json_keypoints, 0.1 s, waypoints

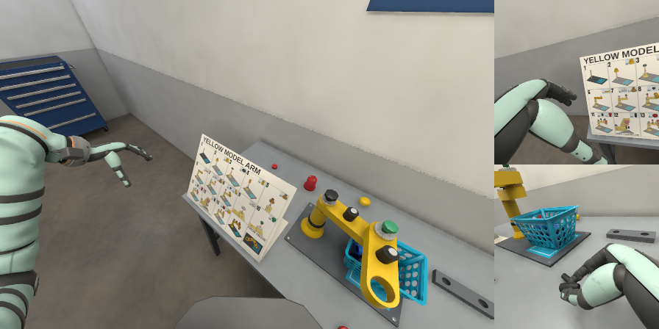R 19 -463 52, 35 74 -58, 91 -42 1, 2, tips 13 28 104, 13 49 106, 5 37 55. L 417 309 310, -3 -42 -91, -100 9 0, 81, tips 13 10 103, 18 -89 104, 3 -90 105. Base. Head 2 40. Camera 111 3 632, 72 2 -70, 3 -100 0
{"right": {"points": [-23.4, -552.1, 121.4, 8.5, -458.7, 52.3, 28.7, -468.1, 52.5], "thumb": [12.9, 28.1, 104.5], "index": [13.2, 48.8, 105.5], "middle": [5.3, 37.3, 55.2]}, "left": {"points": [421.2, 359.1, 418.6, 367.1, 313.3, 309.5, 467.3, 304.4, 309.9], "thumb": [12.7, 10.4, 103.3], "index": [17.8, -89.0, 104.3], "middle": [3.4, -89.5, 105.2]}, "base": [0.0, 0.0, 0.000], "head": [0.027, 0.699]}

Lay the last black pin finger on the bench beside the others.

{"right": {"points": [-23.9, -552.3, 106.4, 8.4, -459.3, 37.1, 26.6, -467.7, 37.2], "thumb": [13.8, 34.3, 102.8], "index": [14.3, 42.5, 103.2], "middle": [5.2, 37.2, 55.0]}, "left": {"points": [421.1, 358.7, 418.8, 367.1, 313.1, 309.5, 467.3, 304.3, 310.0]}}
